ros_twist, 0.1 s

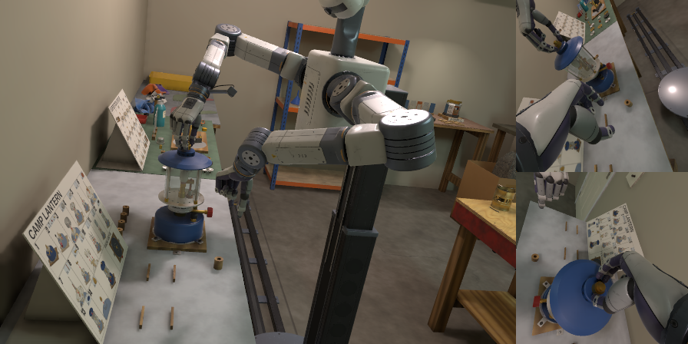R 475 5 1133, 0 -1 -100, 49 87 -1, 29, tips 15 25 124, 24 69 125, 6 69 125, -10 41 64, -22 40 58. L 344 278 1062, 0 0 -100, -27 96 0, 27, tips 15 -18 125, 15 -76 125, 6 -43 74, -10 -40 66, -21 -39 60. Base. Camera 506 1325 1538, -18 -93 -33, -98 14 15

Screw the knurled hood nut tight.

right_twist: {linear: {x: -0.005, y: -0.005, z: 0.006}, angular: {x: -0.07, y: -0.02, z: 1.20}}
right_gripper: {position: 0.029}
right_thumb: {thumb_x: 0.000, thumb_y: 0.000, thumb_z: 0.000}
right_index: {index_x: 0.000, index_y: 0.000, index_z: 0.000}
right_middle: {middle_x: 0.000, middle_y: 0.000, middle_z: 0.000}
right_ring: {ring_x: 0.000, ring_y: 0.001, ring_z: 0.015}
right_little: {little_x: 0.011, little_y: -0.006, little_z: 0.015}
left_twist: {linear: {x: 0.000, y: 0.000, z: 0.000}, angular: {x: 0.00, y: 0.00, z: 0.00}}
left_gripper: {position: 0.027}
left_thumb: {thumb_x: 0.000, thumb_y: 0.000, thumb_z: 0.000}
left_index: {index_x: 0.000, index_y: 0.000, index_z: 0.000}
left_middle: {middle_x: 0.000, middle_y: 0.000, middle_z: 0.000}
left_ring: {ring_x: 0.000, ring_y: 0.000, ring_z: 0.000}
left_little: {little_x: 0.000, little_y: 0.000, little_z: 0.000}
cmd_vel: {linear: {x: 0.000, y: 0.000}, angular: {z: 0.00}}
